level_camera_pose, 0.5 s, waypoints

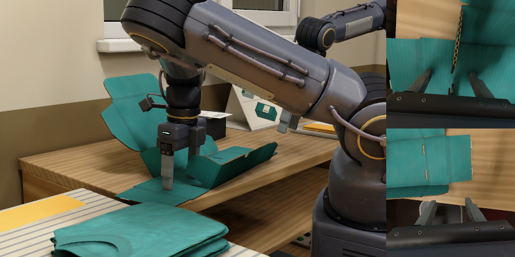R 228 238 1188, -22 97 9, 52 4 85, 60. L -25 311 998, -4 100 3, 54 0 84, 80. Base. Camera 326, 0 20 98, 100 -1 0
R557559547478597509552504585060 L494578500496600503554500584080 B500500500

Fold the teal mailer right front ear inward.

R561562548480598508552504585060 L494580499497600503554499584080
